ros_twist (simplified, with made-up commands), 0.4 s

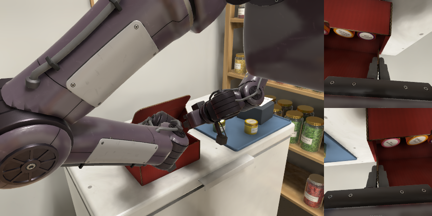R 439 -7 976, 80 0 -59, 1 100 0, 3. L 434 199 975, 81 1 -59, -3 100 -3, 3. Base. Camera -151 459 1363, 78 -48 -40, -55 -84 -6

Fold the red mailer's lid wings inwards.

right_twist: {linear: {x: -0.007, y: -0.002, z: -0.015}, angular: {x: -0.02, y: 0.01, z: 0.02}}
right_gripper: {position: 0.004}
left_twist: {linear: {x: -0.007, y: 0.000, z: -0.014}, angular: {x: 0.01, y: 0.01, z: -0.02}}
left_gripper: {position: 0.004}
cmd_vel: {linear: {x: 0.000, y: 0.000}, angular: {z: 0.000}}
